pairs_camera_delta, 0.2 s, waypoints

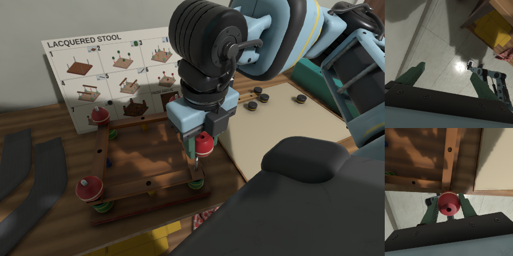R 19 36 358, 1 68 73, 82 -42 38, 46. L -536 423 31, 0 68 73, 78 -46 43, 110. Base. Head -39 47. Camera 468, 0 -68 -73

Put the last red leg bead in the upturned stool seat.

R: position x=-10 y=+8 z=+5 rotation rx=+0.0 ry=-0.1 rz=+0.2 grip=-10 | L: position x=+0 y=+0 z=+0 | base forward=+0 left=+0 turn_left=+0.0 | head pan=+0.1 tilt=+0.0
